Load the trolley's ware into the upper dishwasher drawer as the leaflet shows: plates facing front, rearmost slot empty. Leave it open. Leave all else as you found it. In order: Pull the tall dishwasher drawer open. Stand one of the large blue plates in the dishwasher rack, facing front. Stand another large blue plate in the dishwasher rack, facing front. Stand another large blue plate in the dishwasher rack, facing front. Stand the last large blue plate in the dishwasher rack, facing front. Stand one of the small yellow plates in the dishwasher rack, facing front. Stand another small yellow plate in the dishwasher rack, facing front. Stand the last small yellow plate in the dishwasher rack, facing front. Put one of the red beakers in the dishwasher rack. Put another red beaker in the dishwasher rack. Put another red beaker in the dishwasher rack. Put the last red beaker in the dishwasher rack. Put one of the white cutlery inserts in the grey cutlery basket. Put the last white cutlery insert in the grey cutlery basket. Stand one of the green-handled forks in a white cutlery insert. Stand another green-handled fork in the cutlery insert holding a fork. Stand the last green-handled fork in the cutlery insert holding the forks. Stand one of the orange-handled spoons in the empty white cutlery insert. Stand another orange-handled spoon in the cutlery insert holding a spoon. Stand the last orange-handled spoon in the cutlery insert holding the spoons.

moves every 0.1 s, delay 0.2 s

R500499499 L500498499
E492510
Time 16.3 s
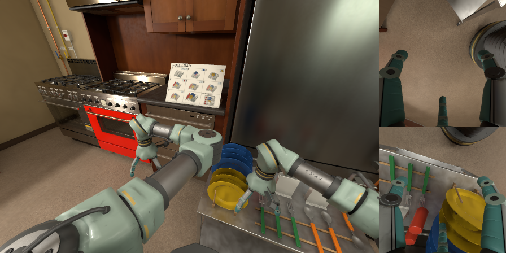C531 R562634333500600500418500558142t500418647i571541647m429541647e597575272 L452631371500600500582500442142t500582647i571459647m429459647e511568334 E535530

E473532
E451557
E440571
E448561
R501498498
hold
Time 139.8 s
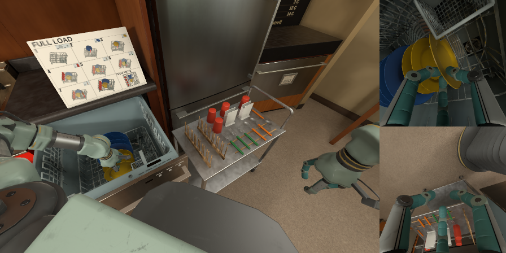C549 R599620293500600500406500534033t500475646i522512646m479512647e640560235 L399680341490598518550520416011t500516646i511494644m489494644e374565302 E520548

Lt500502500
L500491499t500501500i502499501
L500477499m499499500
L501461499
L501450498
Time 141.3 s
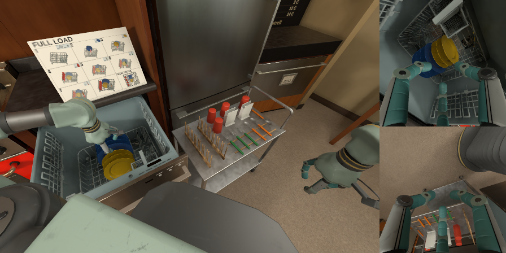C548 R599620293500600500406500534033t500475646i522512646m479512647e640560236 L410632344491598519544521413060t500539647i532481647m467481647e364555285 E520548

L558493526501514500500
L558493526501514500500
L558493525501514500500
L558493526502514500500
L558493526502514500500
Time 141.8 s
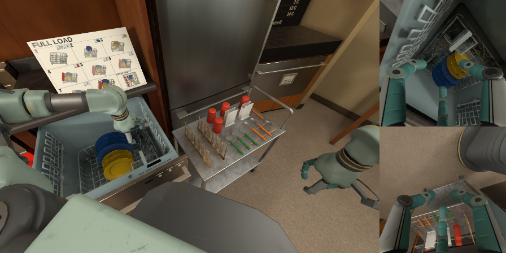C549 R599620293500600500406500534033t500475646i522512646m479512647e640560235 L435629356495598522523522405074t500545647i538478647m461478647e377554307 E520548

L558493526502514500500
L558493526501514500500e547496537
L558493527501514500500
L557493527501514500500
L558493526502514499500
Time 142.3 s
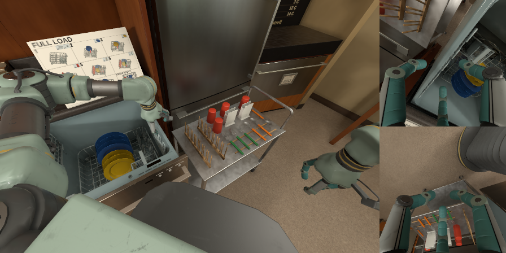C549 R599620293500600500406500534033t500475646i522512646m479512647e640560235 L462626368500597524502524403074t500545647i539478647m461478647e396554326 E520548

L557493526502514499500
L557493526502514499500
L557493527501514500500
L557493526501514500500
L557493526501514500500
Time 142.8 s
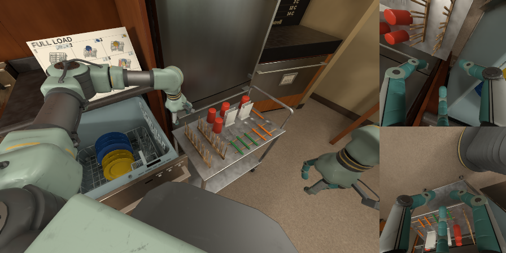C549 R599620293500600500406500534033t500475646i522512646m479512647e640560235 L488623381506597525481526405074t500545647i539478647m461478647e418553337 E520548

L557492526502514499500
L552493524502513499500
L542494519502510499500
L528496513501507500500
L513497506
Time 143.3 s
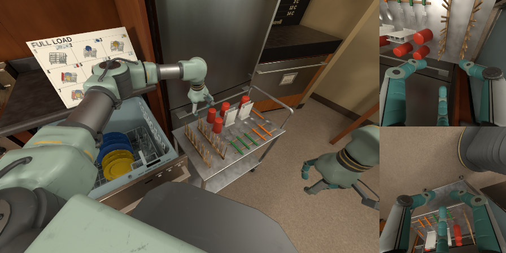C549 R599620293500600500406500534033t500475646i522512646m479512647e639560235 L513621392511596524462527412074t500545647i539478647m461478647e443555343 E520548

hold
hold
hold
hold
hold
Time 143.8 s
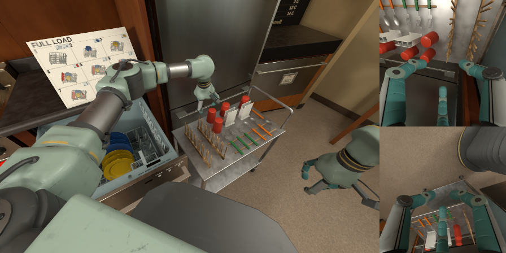C549 R599620293500600500406500534033t500475646i522512646m479512647e639560235 L518620395512596524458527413074t500545647i539478647m461478647e452556343 E520548

hold
L498499499
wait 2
B503499499
L499498499 B512494495
B525488490
L503500502500500500500 B536483485
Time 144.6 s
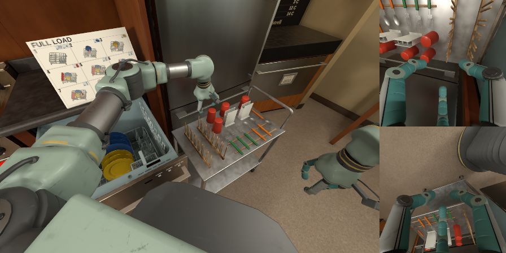C549 R599620293500600500406500534033t500475646i522512646m479512647e640560235 L518620395512596525458527413074t500545647i539478647m461478647e452556343 E520548

L505502503 B541481484
B539482484
B531485488
B518492492
hold
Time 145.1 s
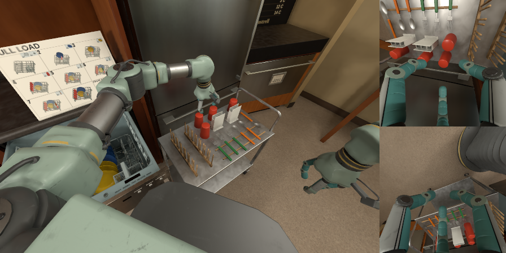C549 R598621292499600500406499534033t500475646i522512646m479512647e636560233 L518622395512596524458527413074t500545647i539478647m461478647e449556339 E520548

hold
hold
hold
L504503502
hold
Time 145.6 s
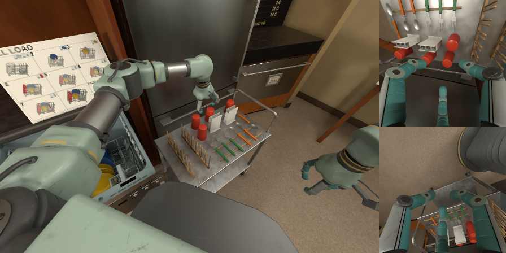C548 R599619293500600501406500534033t500475646i522512646m479512647e641560236 L518620395513596525458528414074t500545647i539478647m461478647e452556344 E520548

hold
hold
hold
hold
hold
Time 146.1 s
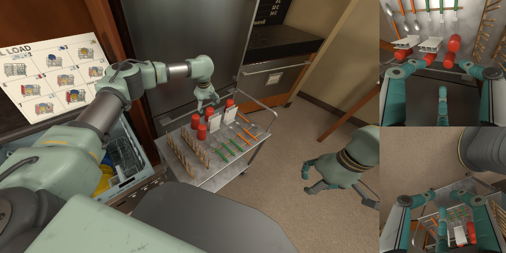C549 R599620292500600500406500534033t500475646i522512646m479512647e639560235 L518620395512596525458527413074t500545647i539478647m461478647e451556342 E520548

hold
L499512499
L498526498
L498542497
L498549498500500500500
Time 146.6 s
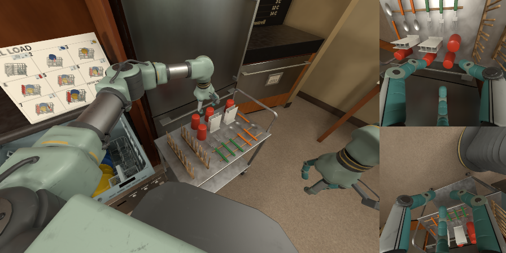C549 R599620293500600500406500534033t500475646i522512646m479512647e639560235 L518623395512596525458527413074t500545647i539478647m461478647e451557343 E520548

L499553499
L499552499
L499543498
L498531498
L498516499
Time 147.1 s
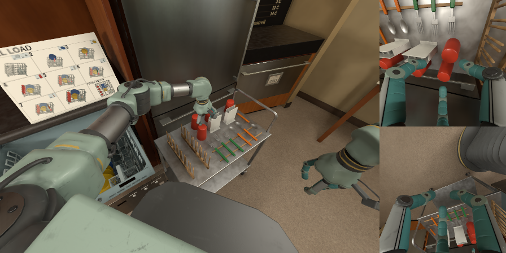C549 R599620293500600500406500534033t500475646i522512646m479512647e639560235 L518645395512596524458527413074t500545647i539478647m461478647e454570341 E520548

L499507499
hold
hold
hold
L499510499
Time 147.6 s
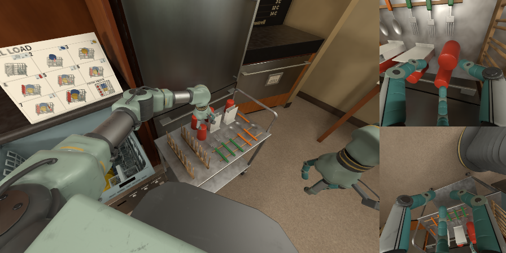C549 R599620293500600500406500534033t500475646i522512646m479512647e639560235 L518652395512596524458527413074t500545647i539478647m461478647e456576340 E520548

L499522499t500497500i498501500m503501500
L498532498t500496499i495503499m505503499
L498531498t500498500i498501500m502501500
L499526498t500495499i494503499m506503499
L499520498t500500501i501500500m499500500
L499511498t500501500
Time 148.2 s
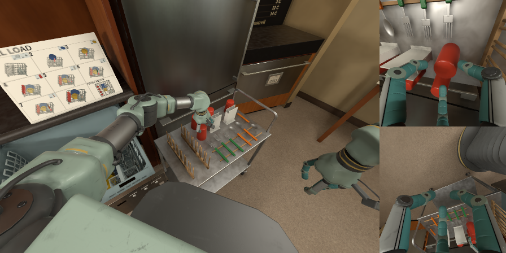C549 R599620293500600500406500534033t500475646i522512646m479512647e639560235 L518661395512596524458527413067t500542646i535479646m464479646e459581337 E520548

L499504499
Lt500501500
Lt500496500i497502500m503502500
Lt500495500i496502500m504502500
Lt500495500
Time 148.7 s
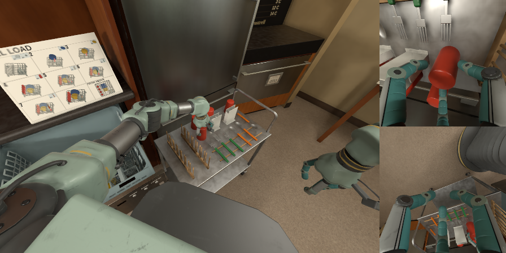C549 R599620293500600500406500534033t500475646i522512646m479512647e639560235 L518667395512596524458527413067t500542646i536480646m464479646e462585336 E520548

Lt500495500i496502500m504502500
Lt500495500i496502500m504502500
Lt500495500
Lt500495500i496502500m504502500
Lt500499500i500500501m500500501
